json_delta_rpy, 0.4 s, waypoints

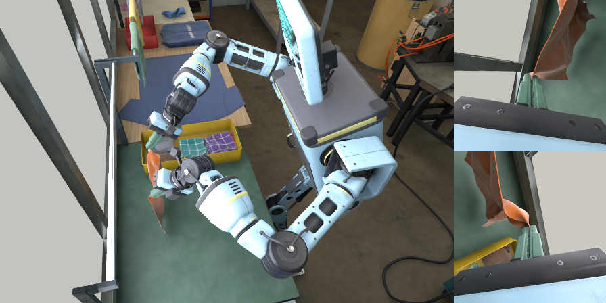R 640 -55 286, 64 17 -74, 75 3 66, 1. L 629 152 285, 65 -22 -72, -75 -5 -66, 2. Base. Camera 522 714 1086, -14 -65 -75, -98 19 2

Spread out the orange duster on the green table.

{"right": {"position": {"x": -5.2, "y": 19.4, "z": 41.2}, "rotation": {"roll": 1.3, "pitch": -4.6, "yaw": 1.3}, "grip": 0.00}, "left": {"position": {"x": -7.2, "y": 17.8, "z": 41.4}, "rotation": {"roll": 1.8, "pitch": -4.3, "yaw": 1.2}}, "base": {"forward": 0.0, "left": 0.1, "turn_left": 0.0}}
